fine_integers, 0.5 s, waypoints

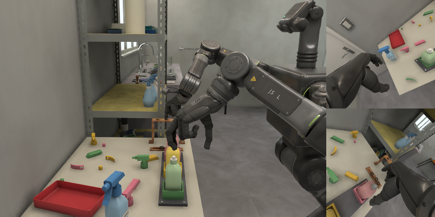R 471 -180 188, 5 -4 -100, 48 -87 5, 69, tips 15 -12 123, 15 101 125, 7 43 74, -10 40 66, -21 39 60. L 424 334 293, 1 -1 -100, -100 0 -1, 68, tips 15 -5 124, 24 -88 125, 6 -89 125, -10 -40 66, -22 -39 59. Base. Camera 478 987 564, 3 -96 -26, -100 -3 0
47140,-18017,18764,29975,7722,554,6906,1464,-1167,12290,1494,10134,12506,655,4345,7399,-970,4041,6622,-2127,3941,5955,42354,33425,29269,22250,-22143,189,6800,1491,-529,12447,2408,-8795,12527,634,-8863,12547,-1009,-3998,6611,-2158,-3922,5903,0,0,0

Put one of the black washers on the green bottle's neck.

47940,-18981,18187,30105,7744,444,6929,1470,-1176,12288,1503,10518,12332,654,4336,7400,-972,4050,6562,-2108,3941,5966,43245,32350,29236,22244,-22161,-43,6815,1489,-562,12448,2407,-8814,12526,632,-8881,12549,-1014,-3973,6561,-2137,-3921,5904,4429,-4841,-1
